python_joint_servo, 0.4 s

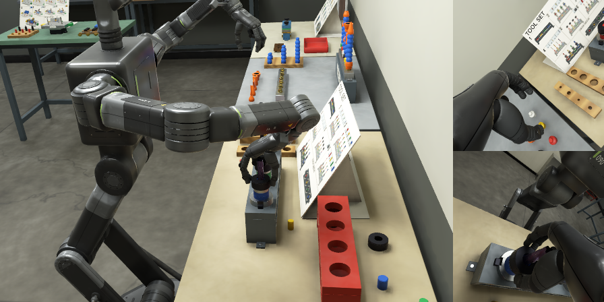R joints 94 35 -103 77 127 -102 -124, 422 -201 169, -1 0 -100, -97 25 1, 51, tips 16 14 125, 24 80 126, 6 79 126, -10 40 66, -21 39 60. L joints 147 99 -112 112 98 -88 -3, 333 450 342, 0 0 -100, -94 34 0, 57, tips 15 -11 124, 24 -83 126, 6 -83 125, -10 -40 66, -22 -40 59. Torso joints 374. Base. Camera 531 -1297 832, -16 87 -46, 99 14 -7
right.servo_j([1.648, 0.614, -1.800, 1.349, 2.210, -1.778, -2.163])
right.gripper.move(0.051)
right.move_thumb(0.016, 0.014, 0.125)
right.move_index(0.024, 0.080, 0.126)
right.move_middle(0.006, 0.079, 0.126)
right.move_ring(-0.010, 0.040, 0.066)
right.move_little(-0.021, 0.039, 0.060)
left.servo_j([2.567, 1.736, -1.950, 1.962, 1.711, -1.539, -0.045])
left.gripper.move(0.057)
left.move_thumb(0.015, -0.011, 0.124)
left.move_index(0.024, -0.083, 0.126)
left.move_middle(0.006, -0.083, 0.125)
left.move_ring(-0.010, -0.040, 0.066)
left.move_little(-0.022, -0.040, 0.059)
torso.move(0.374)
base.move(0.000, 0.000, 0.000)

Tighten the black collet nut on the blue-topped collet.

right.servo_j([1.647, 0.594, -1.800, 1.341, 2.181, -1.815, -2.218])
right.move_thumb(0.015, 0.013, 0.124)
right.move_middle(0.006, 0.079, 0.125)
right.move_little(-0.021, 0.039, 0.059)
left.servo_j([2.567, 1.735, -1.950, 1.963, 1.711, -1.539, -0.044])
